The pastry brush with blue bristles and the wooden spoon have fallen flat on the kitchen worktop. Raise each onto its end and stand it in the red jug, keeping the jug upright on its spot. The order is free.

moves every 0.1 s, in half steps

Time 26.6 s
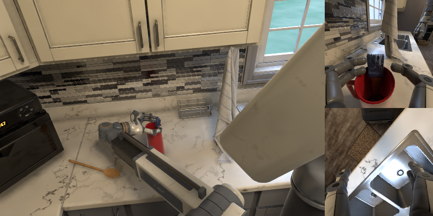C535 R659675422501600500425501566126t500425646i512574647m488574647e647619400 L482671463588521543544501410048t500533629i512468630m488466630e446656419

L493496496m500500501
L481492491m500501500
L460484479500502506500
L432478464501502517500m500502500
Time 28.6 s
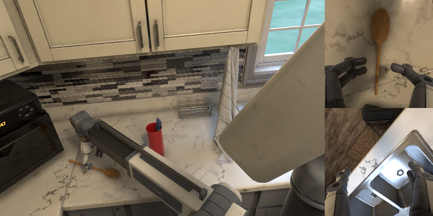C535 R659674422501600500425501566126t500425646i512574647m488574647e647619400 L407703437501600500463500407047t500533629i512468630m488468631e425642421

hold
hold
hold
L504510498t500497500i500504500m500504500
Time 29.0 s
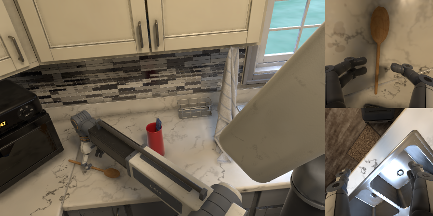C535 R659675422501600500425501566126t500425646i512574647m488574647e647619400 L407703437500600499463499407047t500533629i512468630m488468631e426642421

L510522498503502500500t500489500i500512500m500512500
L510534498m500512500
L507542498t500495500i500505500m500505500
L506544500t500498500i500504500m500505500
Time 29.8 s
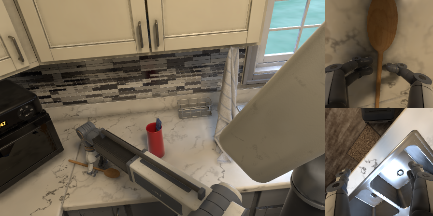C535 R659674422501600500425501566126t500425646i512574647m488574647e647619400 L409717437500600500462500407024t500522630i512481630m488481631e427655420

L501508499t500497498i500503499m500503499
Lt500500499i500501500m500501500
Lt500498500i500502500m500501500
Lt500498500m500501500
hold
Lt500498500i500502500m500502500
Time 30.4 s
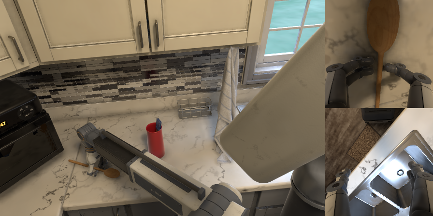C535 R659675422501600500425501566126t500425646i512574647m488574647e647619400 L409718437500600501462501407019t500519628i512483629m488483630e428656420

Lt500494498i500505499m500506499
Lt500490496i500509497m500509497
Lt500489495i500509496m500509496
Lt500491496i500508497m500508497
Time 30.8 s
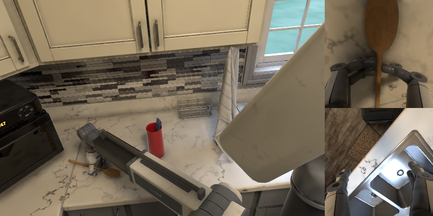C535 R659675422501600500425501566126t500425646i512574647m488574647e647619400 L409719437500600500462500407006t500512626i512489628m488489628e428656420

L500498497t500493497i500507498m500507497
Lt500493497m500508498
Lt500492497i500508498
Li500508497m500509497
L500498497t500491496i500509497
L503488497i500509496m500510496
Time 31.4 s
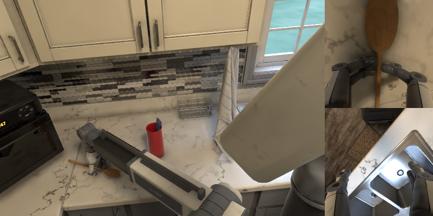C535 R659675422501600500425501566126t500425646i512574647m488574647e647619400 L409718437500600500462500407005t500512627i512490629m488490629e428656420

L506476497501500499500
L518454501504498493500
L534434502508494486500
L555420502512492476500
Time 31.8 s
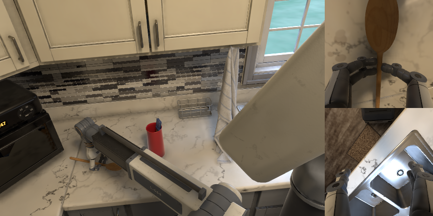C535 R659674422501600500425501566126t500425646i512574647m488574647e647619400 L414708438507600505465507406005t500512627i512490629m488490630e428649419

L571414503516490468500
L578412504517490464500
L581412504517490464500
L581412504519488463500
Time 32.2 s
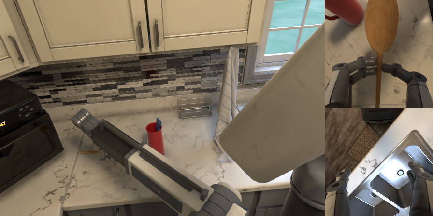C535 R659674422501600500425501566126t500425646i512574647m488574647e647619400 L431690440530594518476526406005t500512627i512490629m488490630e431637413

L581410504517488461500
L579410503517488461500
L579410503520488461500
L581410501520488461500
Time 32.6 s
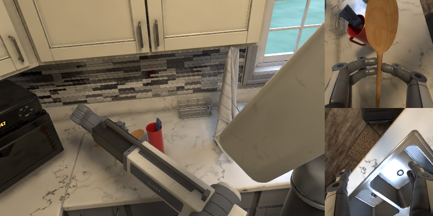C535 R659675422501600500425501566126t500425646i512574647m488574647e647619400 L448671441551579534494542410005t500512627i512490629m488490630e436628406

L581410501518488460500
L581412499517488458500
L581412499517488458500
L579410497516490457500
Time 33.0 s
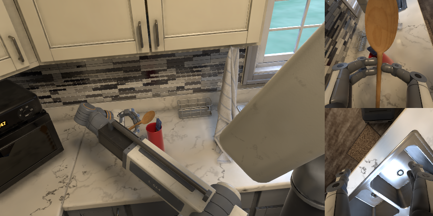C535 R659674422501600500425501566126t500425646i512574647m488574647e647619400 L466652442567557547515551416005t500512627i512490629m488490630e443624399

L578408496514494456500
L575408493512500451500
L573412492511504450500
L565430492507506452500
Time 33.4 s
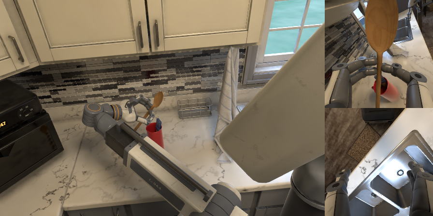C535 R659674422501600500425501566126t500425646i512574647m488574647e647619400 L481633441581528551533550420005t500512627i512490629m488490630e450622395

L554452495504508455500
L537474496502508466500
L521488498501504479500
L510494498500502489500
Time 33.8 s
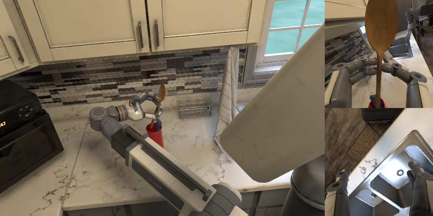C535 R659675422501600500425501566126t500425646i512574647m488574647e647619400 L488628440587510547539543419005t500512627i512490629m488490630e454627395

hold
hold
L509502508497500497500
L513508521491500495500
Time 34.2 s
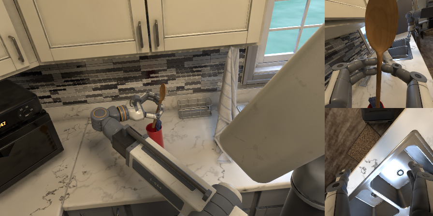C535 R659674422501600500425501566126t500425646i512574647m488574647e647619400 L490629442588509547540540418005t500512627i512490629m488490630e454628396

L504524539480500489500
L486542553470500483500
L476562555467500480500t500490495m500510494
L472574548468500481500
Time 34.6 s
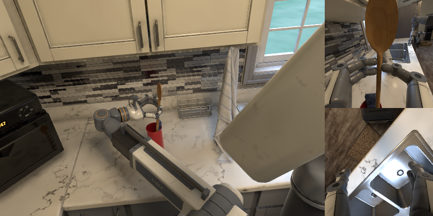C535 R659675422501600500425501566126t500425646i512574647m488574647e647619400 L487639453589507545543517411005t500512628i512490629m488490630e451636406

L476582535474500487500
L482586525481500491500
L490586510488500495500
L496582502
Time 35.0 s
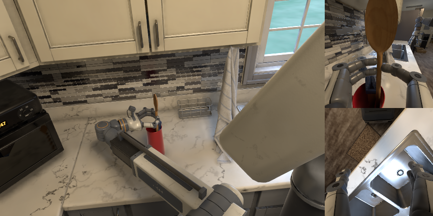C535 R659675422501600500425501566126t500425646i512574647m488574647e647619400 L483658457590506543543503410005t500512628i512490630m488490630e446651413

L498570496
L500554497
L500536497
L500520497
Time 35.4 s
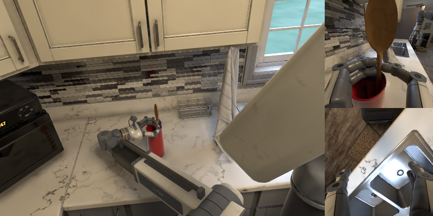C535 R659675422501600500425501566126t500425646i512574647m488574647e647619400 L483669457590506543543503410005t500512628i512490630m488490630e446662413

L501508496
hold
hold
hold
Lt500495498i500505498m500505497
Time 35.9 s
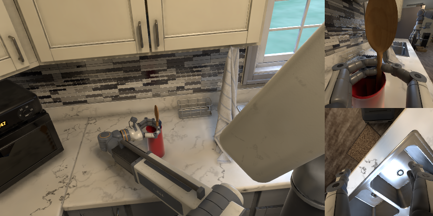C535 R659675422501600500425501566126t500425646i512574647m488574647e647619400 L483670457590507543543503410005t500512628i512490630m488490630e446663413

Lt500499500i500501500m500501500
Lt500501500i500499500m500499500
Lt500503500i500497500m500497500
Lt500504499i500496499m500496499
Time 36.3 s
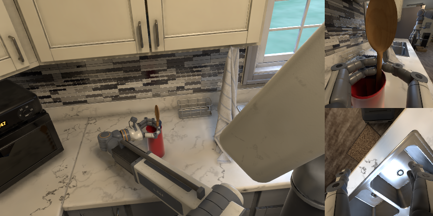C535 R659675422501600500425501566126t500425646i512574647m488574647e647619400 L483670457590507543543503410010t500515628i512488630m488488630e446662413

Lt500508500i500491500m500491500
Lt500516502i500484500m500484500
Lt500515501i500484501m500483501
Lt500511501i500488500
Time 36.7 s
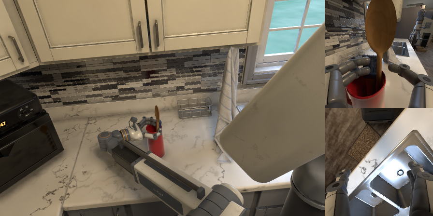C535 R659675422501600500425501566126t500425646i512574647m488574647e647619400 L483670457590507543543503410039t500529629i512473631m488473631e446662413

hold
Li500497500
hold
L496496496
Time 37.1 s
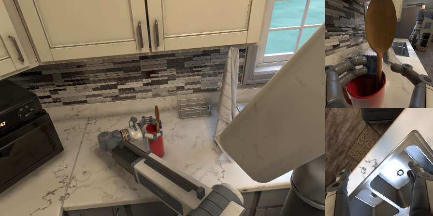C535 R659675422501600500425501566126t500425646i512574647m488574647e647619400 L483670457590507543543503410046t500532629i512469630m488469631e446662413

L484494491
L464490480
L441486469
L425480463
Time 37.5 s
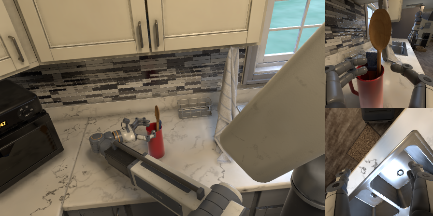C535 R659675422501600500425501566126t500425646i512574647m488574647e647619400 L474668453590507544544503410046t500532630i512469630m488469631e440661410

L437480468500498500500
L468488484
hold
hold
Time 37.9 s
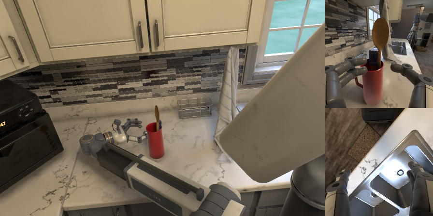C535 R659675422501600500425501566126t500425646i512574647m488574647e647619400 L468666450589507544544503410046t500532630i512469630m488469631e433659407

hold
hold
L494494489500496500500
L484490479500490500500
L472484466500482500500
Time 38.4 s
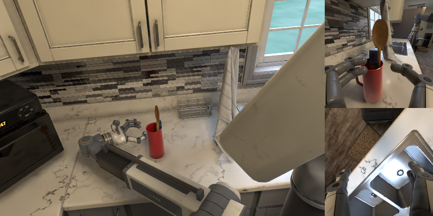C535 R659675422501600500425501566126t500425646i512574647m488574647e647619400 L466666448588507547547503412046t500532630i512469630m488469631e432659404

L465480456500478500500
L463478452500476500500
L465480456500478500500
L473484467500484500500
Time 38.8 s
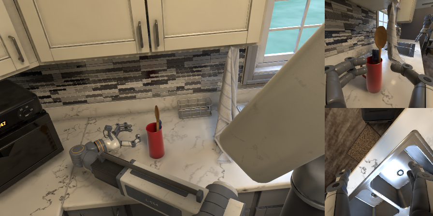C535 R659674422501600500425501566126t500425646i512574647m488574647e647619400 L458662439579507561561503421046t500532630i512469630m488469631e432656389

L484488479500490500500
L494494489
hold
L501498499
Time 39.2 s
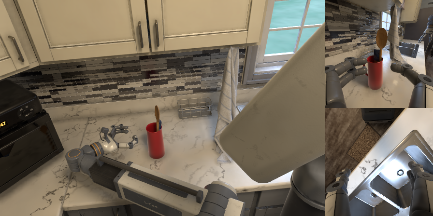C535 R659674422501600500425501566126t500425646i512574647m488574647e647619400 L456661437576507565565503424046t500532630i512469630m488469631e431655385

hold
hold
hold
hold
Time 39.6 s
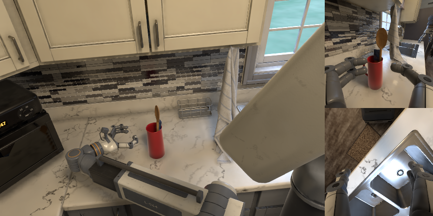C535 R659674422501600500425501566126t500425646i512574647m488574647e647619400 L456661437576507565565503424046t500532630i512469630m488469631e431655385

hold
hold
hold
hold
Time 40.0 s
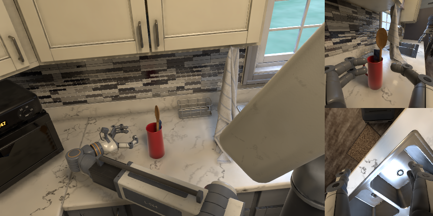C535 R659674422501600500425501566126t500425646i512574647m488574647e647619400 L456661437576507565565503424046t500532630i512469630m488469631e431655385

done
